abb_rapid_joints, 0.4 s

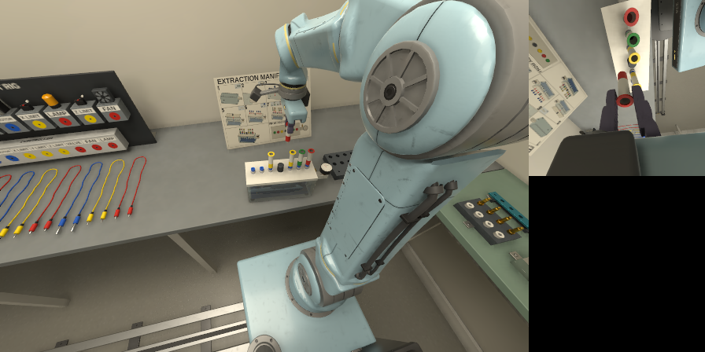R joints 0 1 -3 108 -25 84 70, 427 -18 283, 0 -1 -100, -99 13 0, 20. Torso joints 487. Base. Head -15 52. Camera 13 165 608, 60 -16 -79, -26 -97 0
MoveAbsJ [-0.4,1.3,-3.0,107.6,-24.8,84.2,70.4], vmax, fine, tool0;
g_MoveTo 19.5;
Set_torso [487.1];
Set_base [0.0,0.0,0.0];
Set_head [-15.0,51.9];

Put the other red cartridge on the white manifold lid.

MoveAbsJ [-6.3,0.8,2.5,110.1,-23.6,81.9,83.5], vmax, fine, tool0;
g_MoveTo 0.0;
Set_base [0.0,0.2,0.0];
